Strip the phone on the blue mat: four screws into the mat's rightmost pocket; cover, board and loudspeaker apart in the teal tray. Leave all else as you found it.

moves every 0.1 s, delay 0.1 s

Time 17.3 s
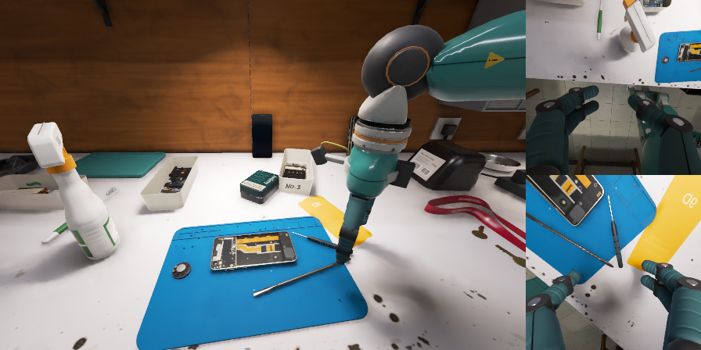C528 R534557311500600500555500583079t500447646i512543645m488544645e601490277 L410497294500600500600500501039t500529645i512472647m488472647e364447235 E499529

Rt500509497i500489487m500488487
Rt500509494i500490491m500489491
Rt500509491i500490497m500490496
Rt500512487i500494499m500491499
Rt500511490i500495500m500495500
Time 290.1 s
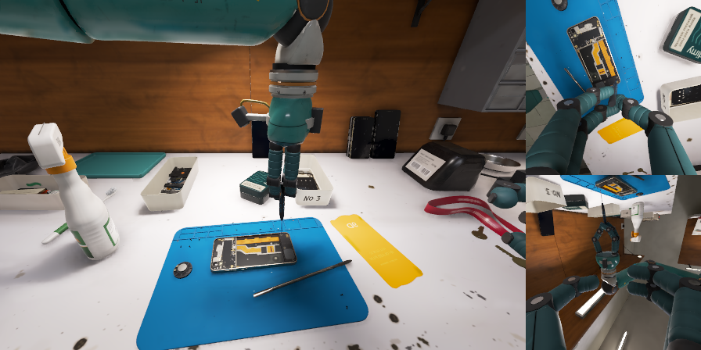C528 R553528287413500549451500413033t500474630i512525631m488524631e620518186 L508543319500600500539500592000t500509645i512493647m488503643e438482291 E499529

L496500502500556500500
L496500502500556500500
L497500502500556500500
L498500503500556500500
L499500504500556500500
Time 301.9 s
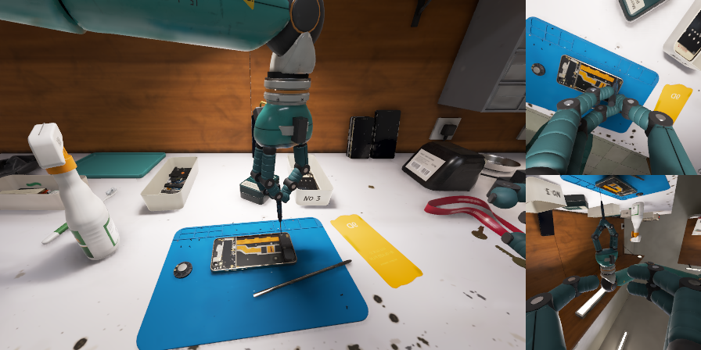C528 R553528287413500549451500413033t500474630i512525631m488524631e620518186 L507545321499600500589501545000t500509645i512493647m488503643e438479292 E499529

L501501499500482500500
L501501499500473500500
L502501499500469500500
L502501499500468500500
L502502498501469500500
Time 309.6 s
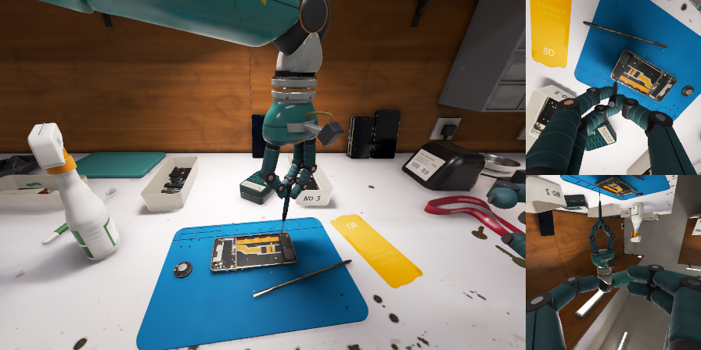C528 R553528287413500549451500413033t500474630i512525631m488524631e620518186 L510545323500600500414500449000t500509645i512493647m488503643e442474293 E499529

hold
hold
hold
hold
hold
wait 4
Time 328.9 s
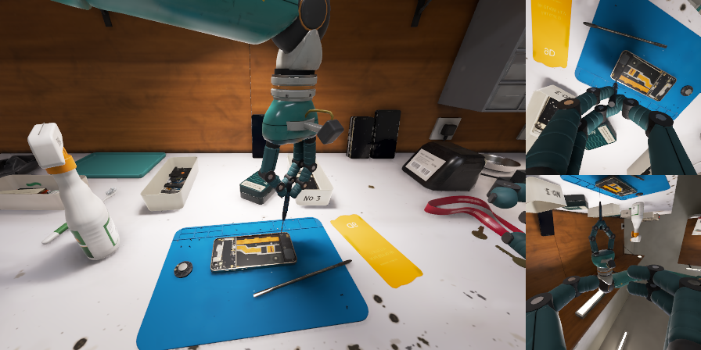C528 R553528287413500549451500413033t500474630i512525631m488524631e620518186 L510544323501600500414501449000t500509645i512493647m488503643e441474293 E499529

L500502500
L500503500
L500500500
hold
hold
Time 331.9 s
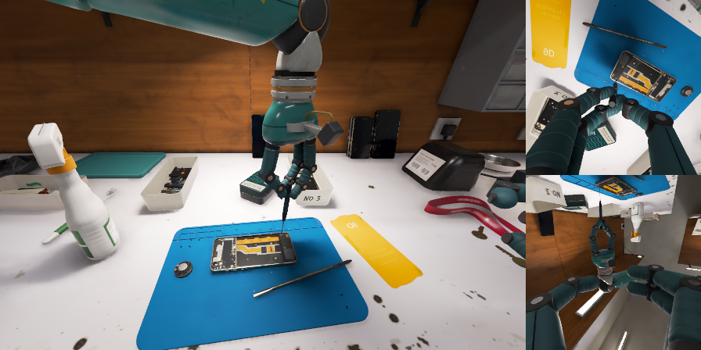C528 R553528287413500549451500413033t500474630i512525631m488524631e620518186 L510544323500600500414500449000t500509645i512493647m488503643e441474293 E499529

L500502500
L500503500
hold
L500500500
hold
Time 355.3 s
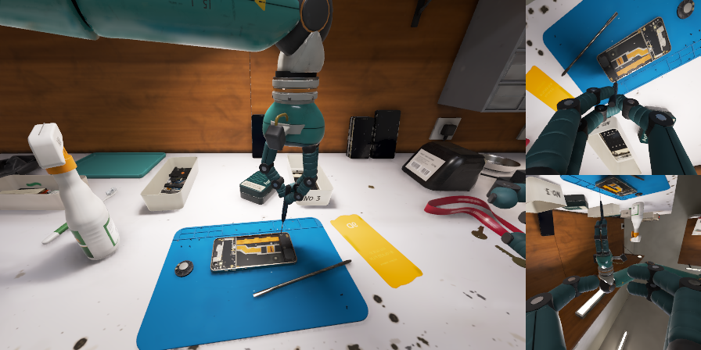C528 R553528288413500549451500413033t500474630i512525631m488524631e620518186 L510545322501600501408501540000t500509645i512493647m488503643e441481292 E499529

L499501502500469499500
L499501502500470500500
L499502502500479500500
hold
hold
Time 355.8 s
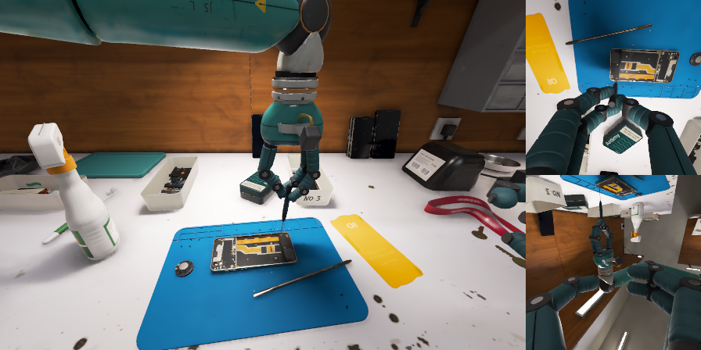C528 R553528287413500549451500413033t500474630i512525631m488524631e620518186 L510545323501600501401501488000t500509645i512493647m488503643e441482291 E499529

L500501500500500500500
hold
L500498500
L500494500500501500500
L501493499500517500500
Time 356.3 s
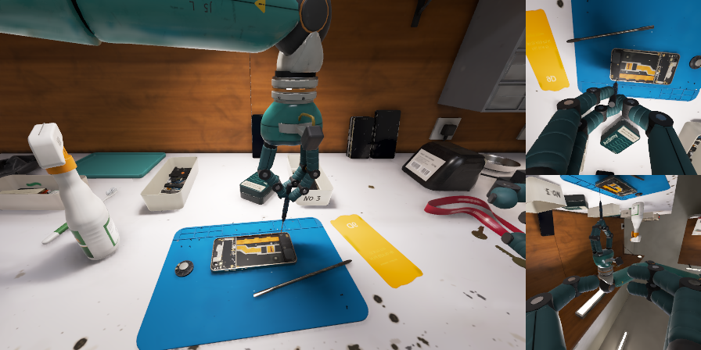C528 R553528287413500549451500413033t500474630i512525631m488524631e620518186 L510544322501600501401501486000t500509645i512493647m488503643e441482291 E499529

L501496498500540500500
L500499497500553500500
L501500498499556501500
L500500497499556501500
L499500496500556500500
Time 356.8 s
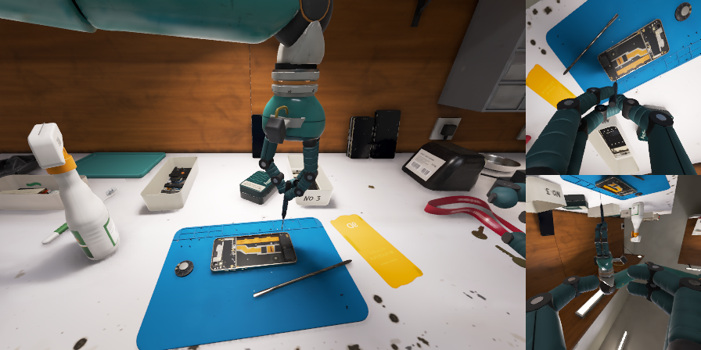C528 R553528287413500549451500413033t500474630i512525631m488524631e620518186 L510543322501600500415501553000t500509645i512493647m488503643e440479292 E499529

L497500497500556500500
L497500497500556500500
L497500498500556500500
L497500499500556500500
L496500500500557500500
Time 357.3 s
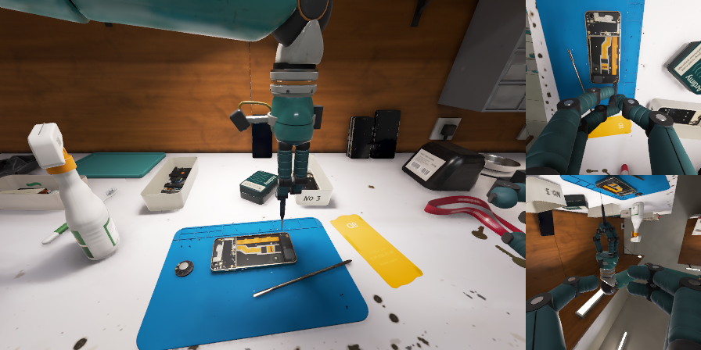C528 R553528287413500549451500413033t500474630i512525631m488524631e620518186 L509543320501600499504501600000t500509645i512493647m488503643e439477292 E499529

L497501500500557501500
L497501501500556501500
L497500502500556500500
L497499502500556500500
L498500502500556500500
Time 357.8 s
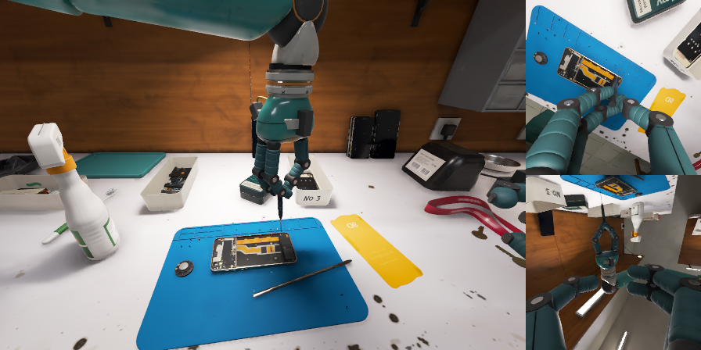C528 R553528287413500549451500413033t500474630i512525631m488524631e620518186 L507543320500600500589500546000t500509645i512493647m488503643e438475292 E499529

L498500503500556500500
L499500505499556500500
L500500505499557500500
L501500503500557500500
L501500503500556500500
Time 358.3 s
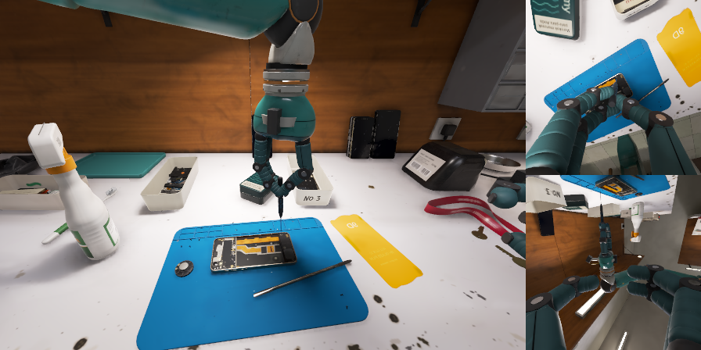C528 R553528287413500549451500413033t500474630i512525631m488524631e620518186 L506543322500600500584500446000t500509645i512493647m488503643e438474293 E499529

L502500503500556500500
L503500502500556500500
L504500502500556500500
L504500502499557500500
L504500501499557500500
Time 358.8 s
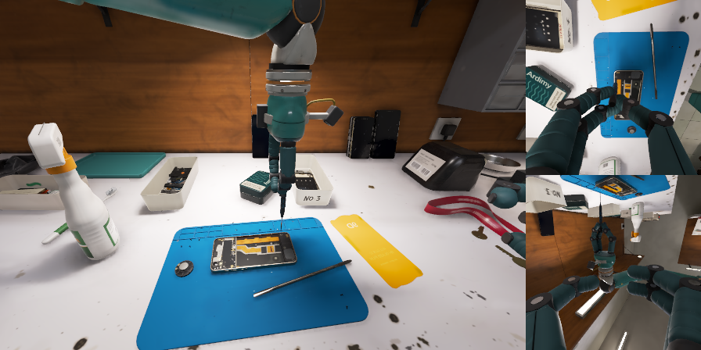C528 R553528287413500549451500413033t500474630i512525631m488524631e620518186 L508543323500600500495500400000t500509645i512493647m488503643e440473293 E499529

L504500499500556500500
L504500499500555500500
L502500499500540500500
L501501499500517500500
L500501500
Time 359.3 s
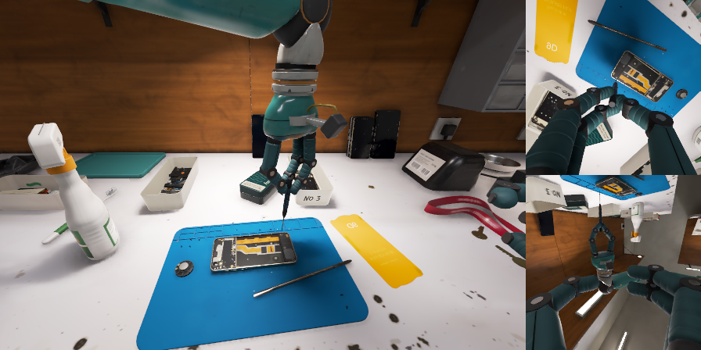C528 R553528287413500549451500413033t500474630i512525631m488524631e620518186 L510543323500600500415500447000t500509645i512493647m488503643e442472293 E499529

hold
hold
hold
L500501500
L499503500
L499504500
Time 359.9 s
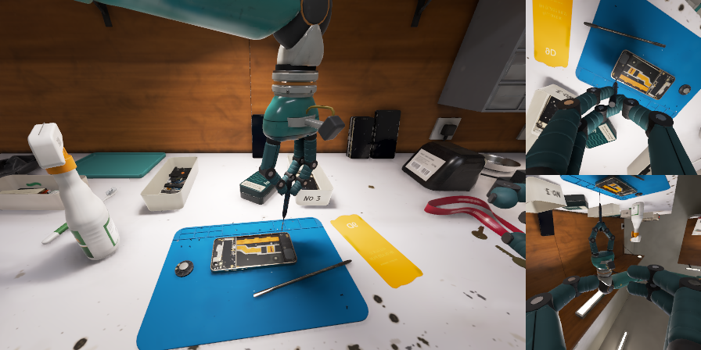C528 R553528287413500549451500413033t500474630i512525631m488524631e620518186 L510543323500600500414500449000t500509645i512493647m488503643e442473293 E499529

L500503500
L500502500
L500502500
L500502500
L500503500
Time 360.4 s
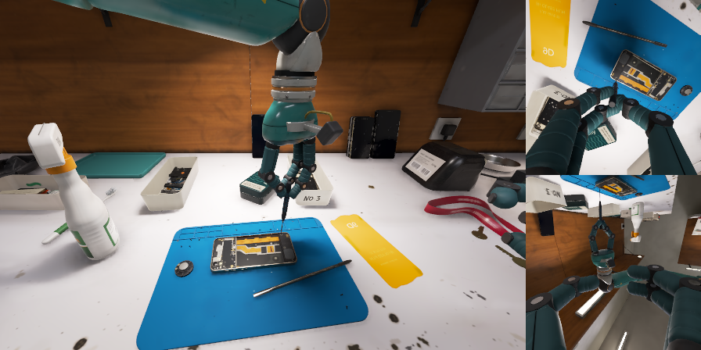C528 R553528287413500549451500413033t500474630i512525631m488524631e620518186 L510545323500600500414500449000t500509645i512493647m488503643e442473293 E499529

L500500500
hold
hold
hold
hold
hold
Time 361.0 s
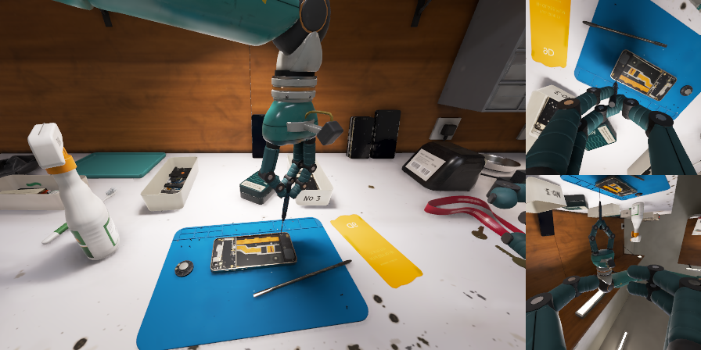C528 R553528287413500549451500413033t500474630i512525631m488524631e620518186 L510545323500600500414500449000t500509645i512493647m488503643e442473293 E499529

L500497500
L500494500
L500494500t500488494i500517492
hold
hold
hold
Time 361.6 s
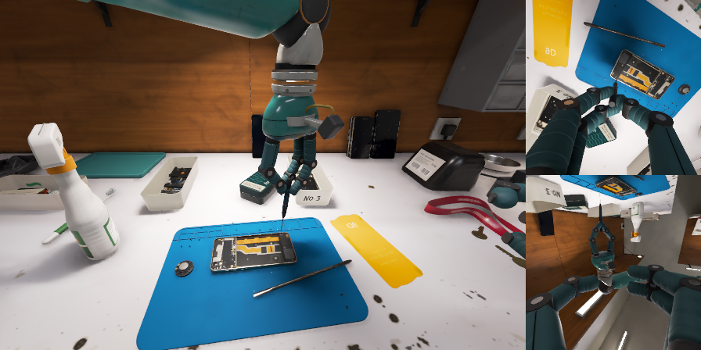C528 R553528287413500549451500413033t500474630i512525631m488524631e620518186 L509543323500600500414500449000t500509645i512493647m488503643e442472293 E499529

L500501500
L500504500
L501505499
L501504499
L500502500
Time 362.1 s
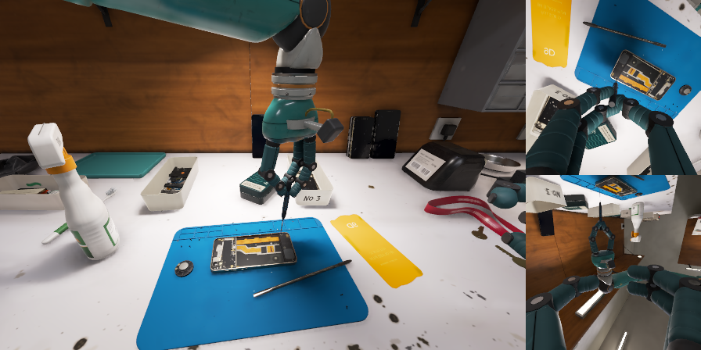C528 R553528287413500549451500413033t500474630i512525631m488524631e620518186 L510544323500600500414500449000t500509645i512493647m488503643e442473293 E499529

L499502500
L500502500
L500502500
L500500500
hold
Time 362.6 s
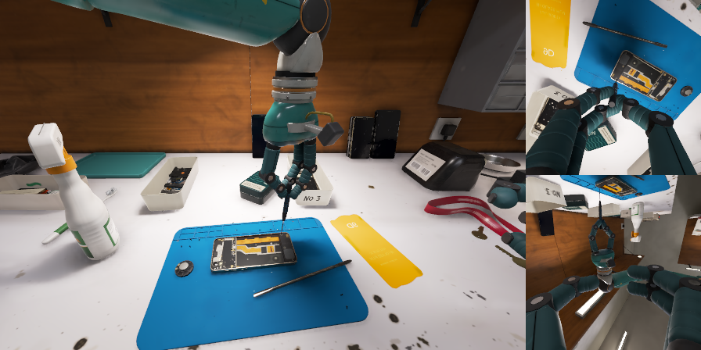C528 R553528287413500549451500413033t500474630i512525631m488524631e620518186 L510545323500600500414500449000t500509645i512493647m488503643e442474293 E499529

hold
hold
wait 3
L500499500
L500498500
L500499500
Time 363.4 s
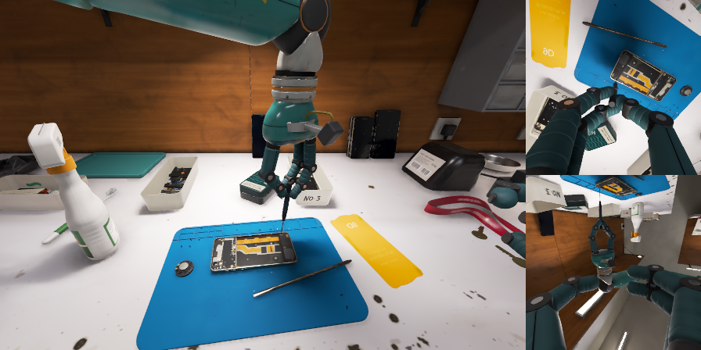C528 R553528287413500549451500413033t500474630i512525631m488524631e620518186 L510544323500600500414500449000t500509645i512493647m488503643e442473293 E499529

L500501500
L500503500
L500503500
L500500500
hold
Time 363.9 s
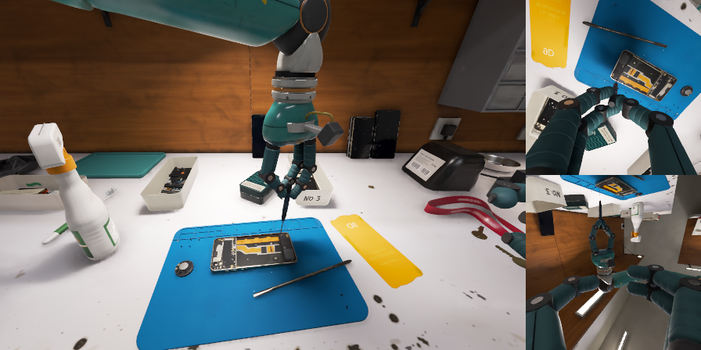C528 R553528287413500549451500413033t500474630i512525631m488524631e620518186 L510545323500600500414500449000t500509645i512493647m488503643e442474293 E499529

hold
hold
hold
hold
hold
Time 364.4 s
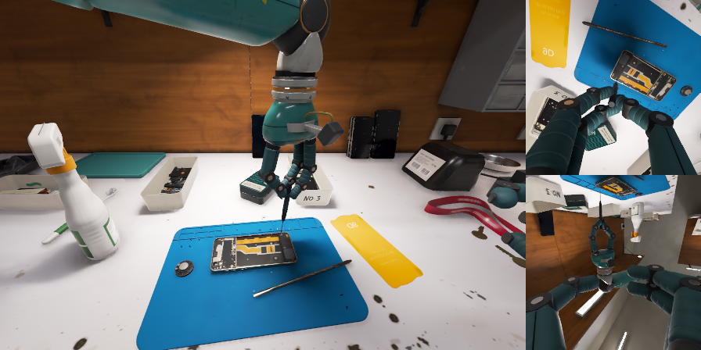C528 R553528287413500549451500413033t500474630i512525631m488524631e620518186 L510545323500600500414500449000t500509645i512493647m488503643e442473293 E499529

hold
hold
hold
hold
hold
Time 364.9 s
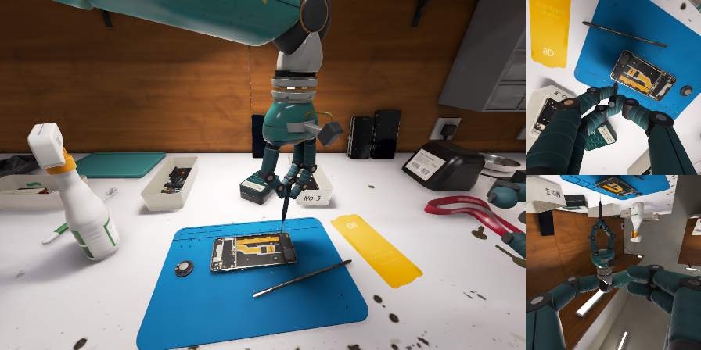C528 R553528287413500549451500413033t500474630i512525631m488524631e620518186 L510545323500600500414500449000t500509645i512493647m488503643e442473293 E499529

hold
L500496500
L500493500
L500494500
hold
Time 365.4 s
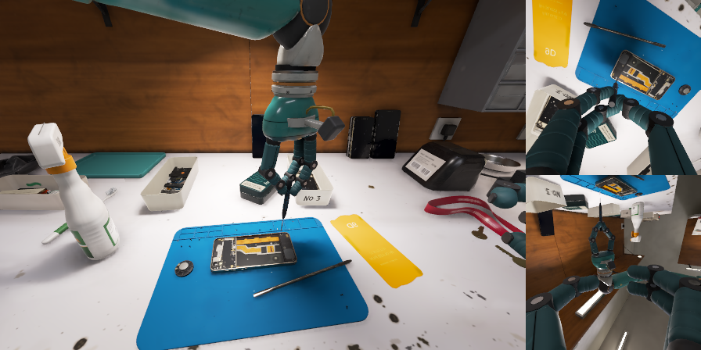C528 R553528287413500549451500413033t500474630i512525631m488524631e620518186 L510543323500600500414500449000t500509645i512493647m488503643e442473293 E499529

hold
L500501500
L501503500
L501504500
L500504500
L500503500
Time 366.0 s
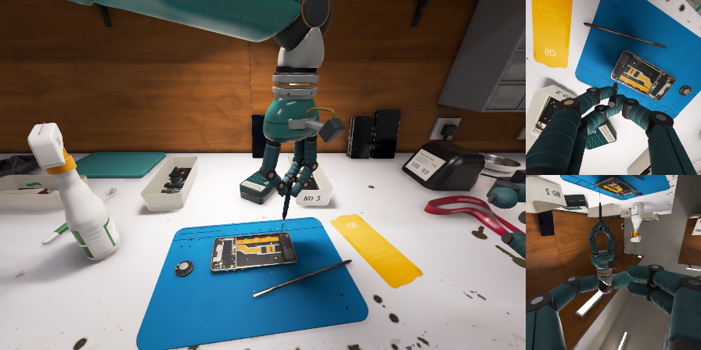C528 R553528287413500549451500413033t500474630i512525631m488524631e620518186 L510544323500600500414500449000t500509645i512493647m488503643e442473293 E499529

L500503500
L500502500
L500502500
L500500500
hold
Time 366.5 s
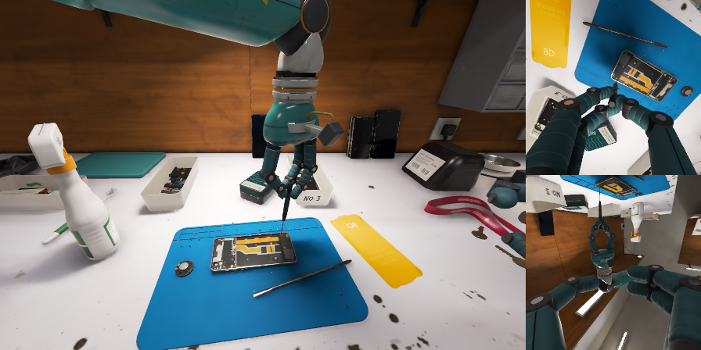C528 R553528287413500549451500413033t500474630i512525631m488524631e620518186 L510545323500600500414500449000t500509645i512493647m488503643e442474293 E499529

hold
hold
hold
hold
hold
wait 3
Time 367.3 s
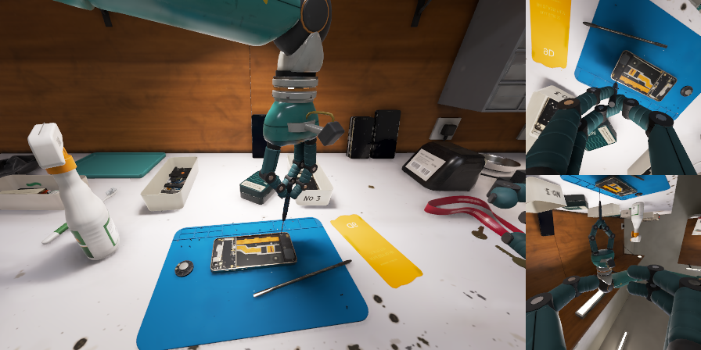C528 R553528287413500549451500413033t500474630i512525631m488524631e620518186 L510545323500600500414500449000t500509645i512493647m488503643e442473293 E499529

L500499500
hold
hold
hold
L500502500
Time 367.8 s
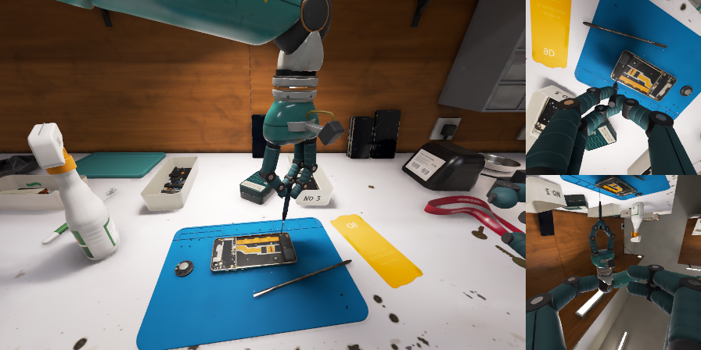C528 R553528287413500549451500413033t500474630i512525631m488524631e620518186 L510544323500600500414500449000t500509645i512493647m488503643e442473293 E499529

hold
L500503499
L500500500
hold
hold
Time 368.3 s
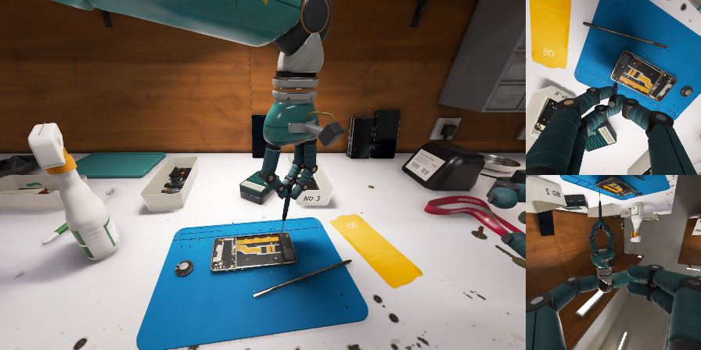C528 R553528287413500549451500413033t500474630i512525631m488524631e620518186 L510545323500600500414500449000t500509645i512493647m488503643e442474293 E499529

hold
hold
hold
hold
L500501500500496500500
L499501500500484500500
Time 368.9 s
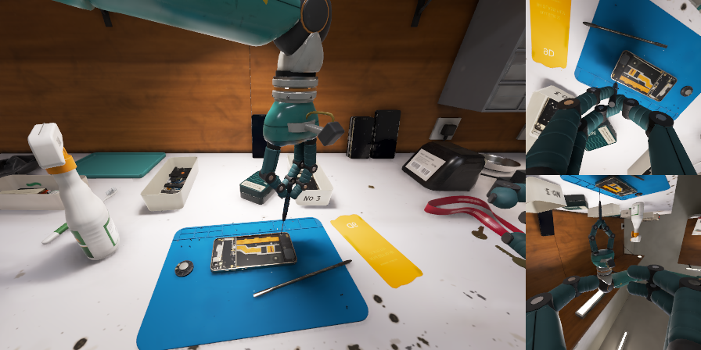C528 R553528287413500549451500413033t500474630i512525631m488524631e620518186 L510545323500600500414500449000t500509645i512493647m488503643e442474293 E499529

L499501501500474500500
L498501501500470500500
L498502501500470500500
L498501501500470500500
L498501501500470500500
